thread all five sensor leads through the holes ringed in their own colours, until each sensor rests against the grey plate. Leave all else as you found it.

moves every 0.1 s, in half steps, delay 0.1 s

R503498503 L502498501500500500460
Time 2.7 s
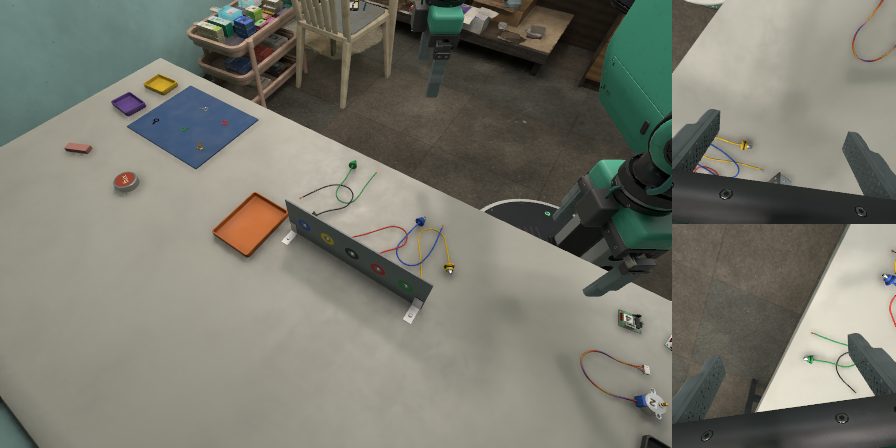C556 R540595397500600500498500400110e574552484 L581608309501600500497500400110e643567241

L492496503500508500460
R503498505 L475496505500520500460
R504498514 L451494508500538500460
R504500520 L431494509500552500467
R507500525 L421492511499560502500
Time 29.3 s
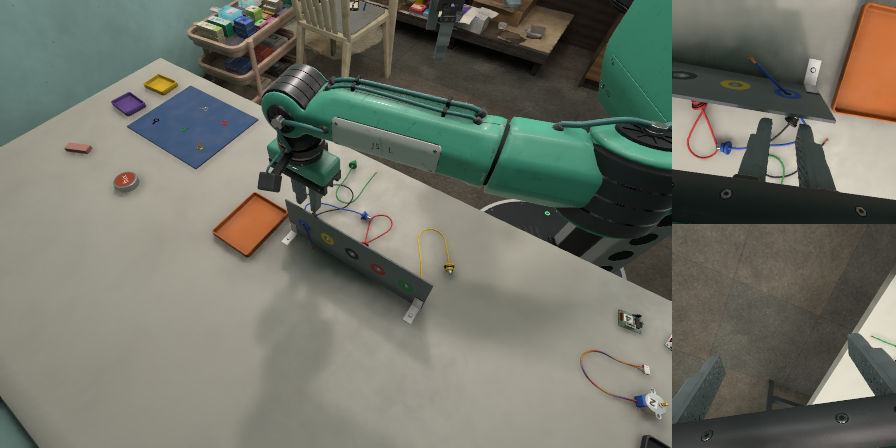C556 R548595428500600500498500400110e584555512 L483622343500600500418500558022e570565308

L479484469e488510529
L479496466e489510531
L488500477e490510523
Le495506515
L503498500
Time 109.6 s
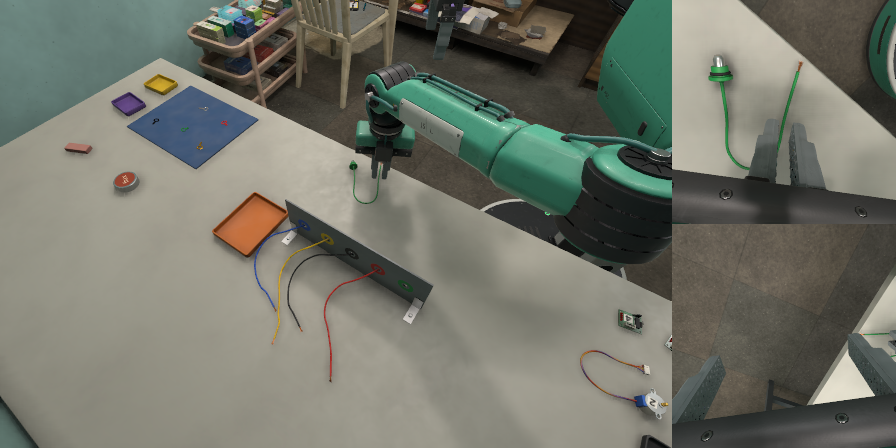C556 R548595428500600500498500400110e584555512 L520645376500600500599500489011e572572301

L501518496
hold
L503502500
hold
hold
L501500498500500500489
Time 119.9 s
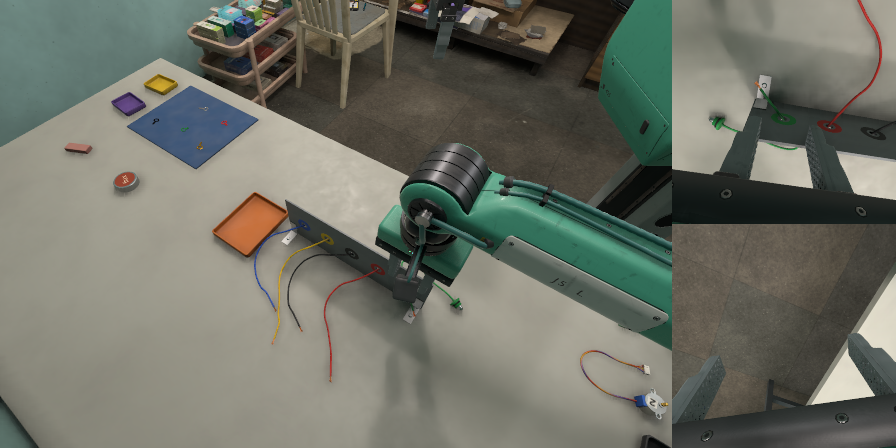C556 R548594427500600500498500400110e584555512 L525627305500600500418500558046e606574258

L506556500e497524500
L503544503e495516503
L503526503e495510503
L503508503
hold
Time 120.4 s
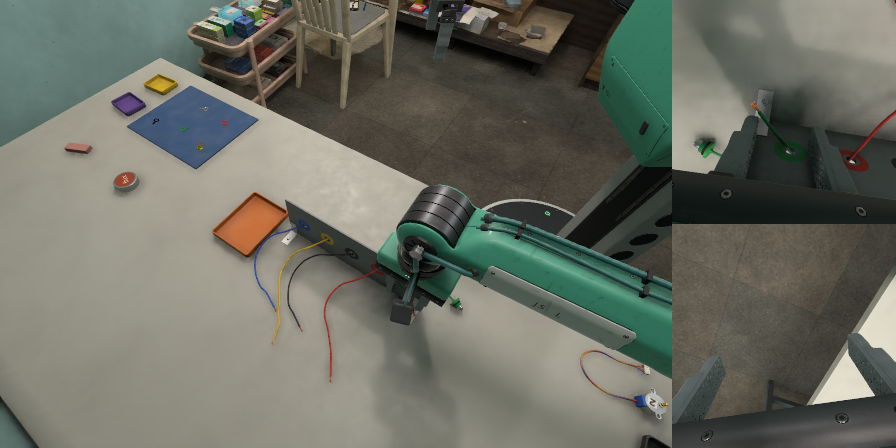C556 R548594427500600500498500400110e584555512 L526639305500600500418500558046e606577257

hold
L502498501500500500460
L502498501500500500460
L503496503500500500461
L503496503
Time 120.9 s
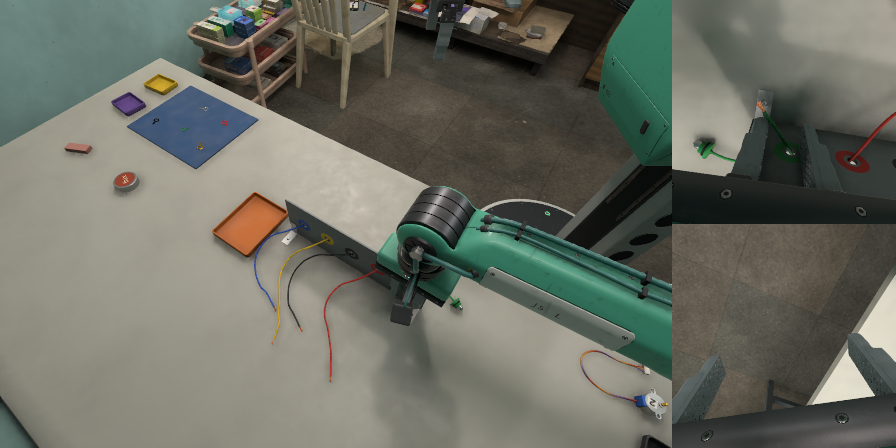C556 R548595427500600500498500400110e584555512 L526639305500600500418500558008e606577257

hold
hold
L503498500
L492498485500498500500
L479500469
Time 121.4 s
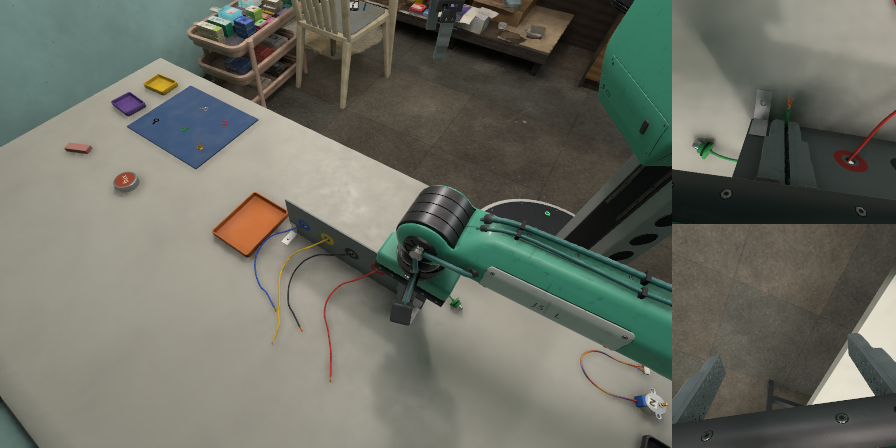C556 R548595428500600500498500400110e584555512 L525639304500600500418500557001e606577257

L467502450500496500500
L461506435500492500500
L459508422500490500500
L460510415499488502500e485504511
L460510412499488502500e483504514
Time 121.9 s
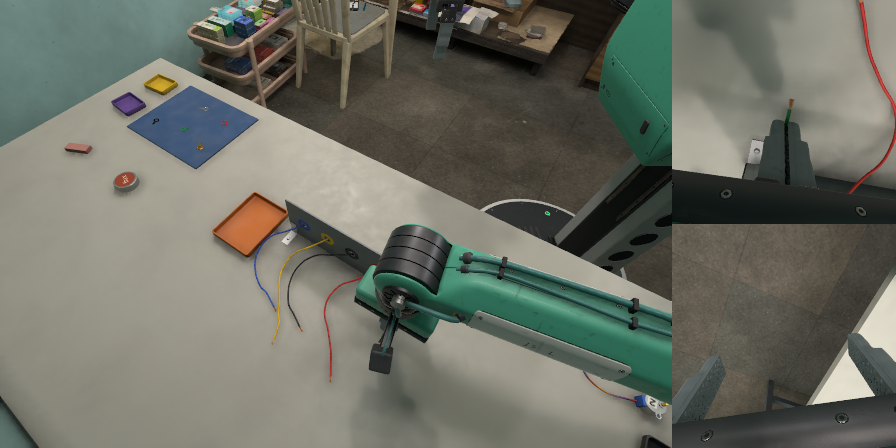C556 R548595427500600500498500400110e584555512 L516641288501600501415500552001e604579259

L461510413499488502500e476504519
L464510419497490500500
L468506430499492502500
L475504444499496502500
L481502457
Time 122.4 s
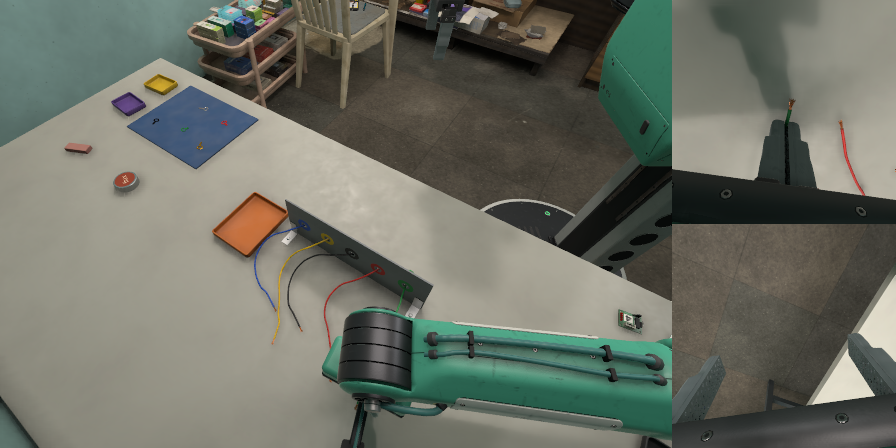C556 R548595427500600500498500400110e584555512 L506644266500600501410500544001e598581263

L491500477
L498498493
hold
hold
hold
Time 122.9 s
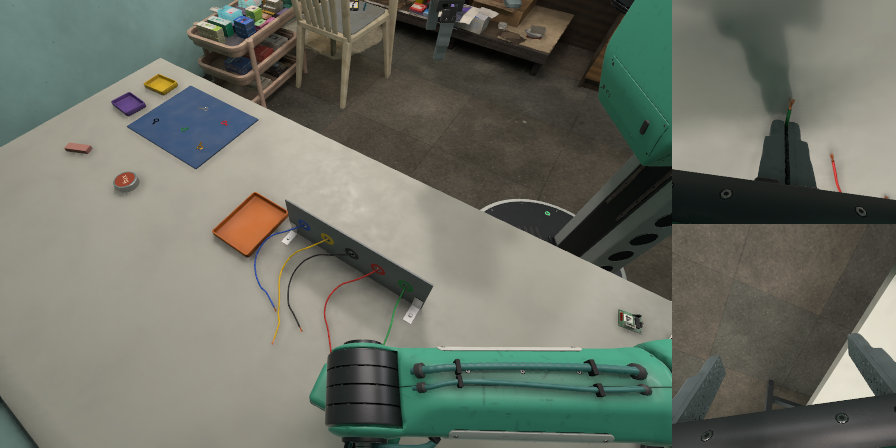C556 R548595427500600500498500400110e584555512 L503645262500600500410500544001e597581265

hold
L500496500
L497498495
L497498492
L498498493
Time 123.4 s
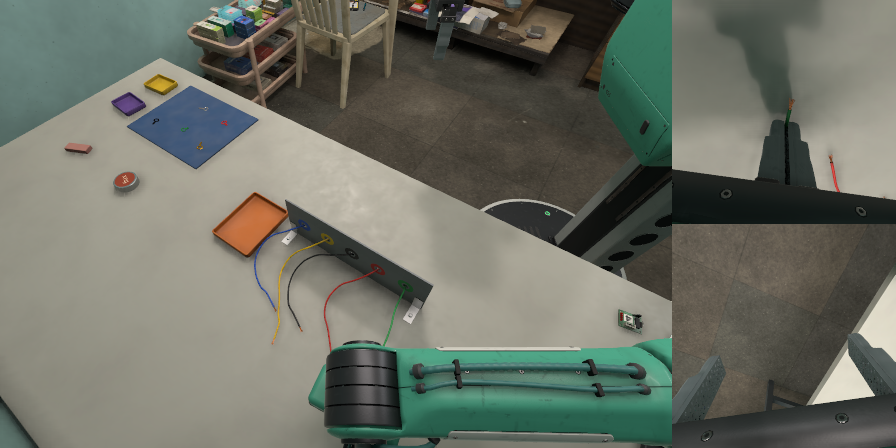C556 R548595428500600500498500400110e584555512 L503645261500600500410500544001e596581266

L498498493
L503496503
hold
hold
L502498501
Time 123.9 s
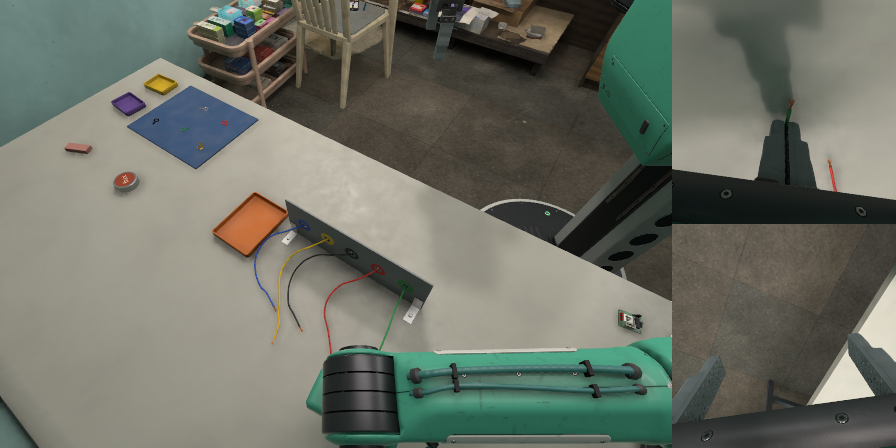C556 R548595427500600500498500400110e584555512 L503645260500600500410500544001e596581266

hold
hold
hold
L502496501500500500523
hold
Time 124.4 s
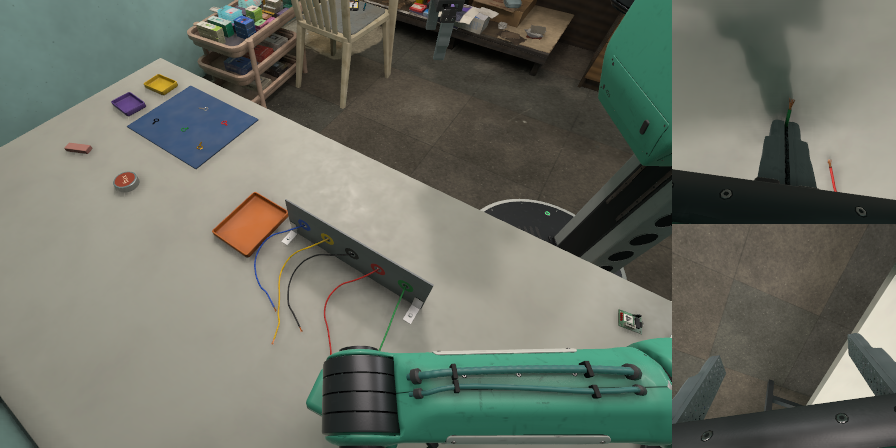C556 R548595427500600500498500400110e584555512 L503645260500600500410500544004e596582266

hold
hold
hold
L505478507
L505456515499504502500
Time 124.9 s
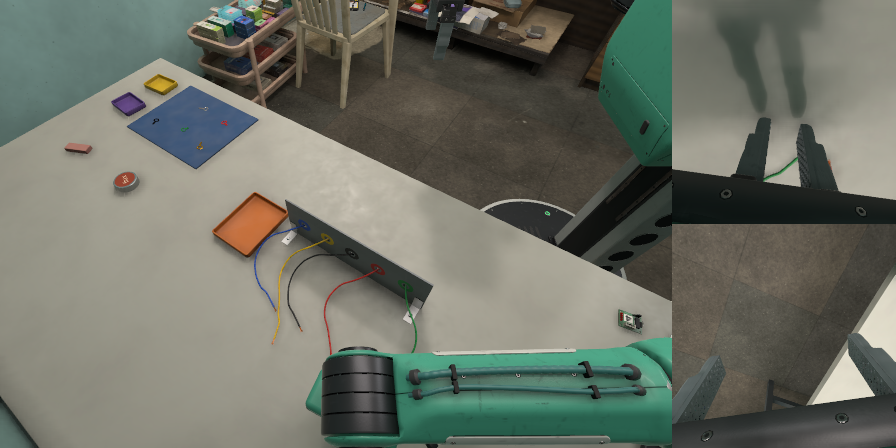C556 R548595427500600500498500400110e584555512 L502645260500600500410500544024e596581266

L500442537499514502500
L494442561500526500500
L489446580500534500500
L485452590500540500500e472476529
L484458595500542500500
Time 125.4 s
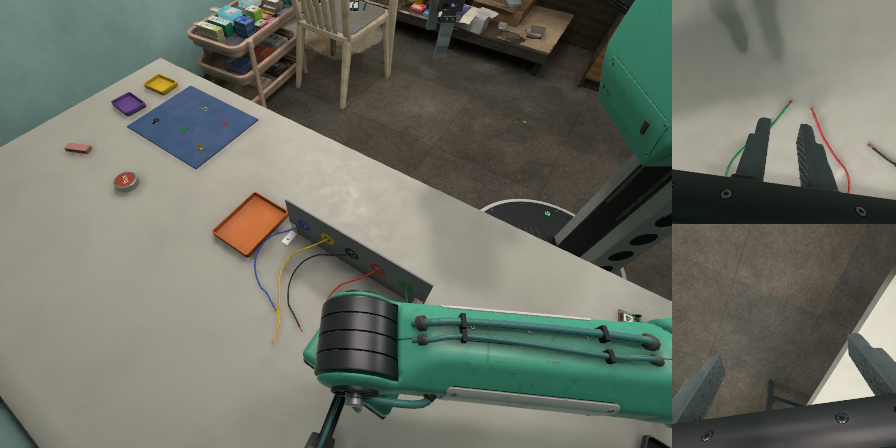C556 R548595428500600500498500400110e584555512 L501631274500600500421500561024e594575268

L486464596500542500500
L487474595500542500500
L487480595500542500500
L487486595500540500500
L487490595500540500500e465494546
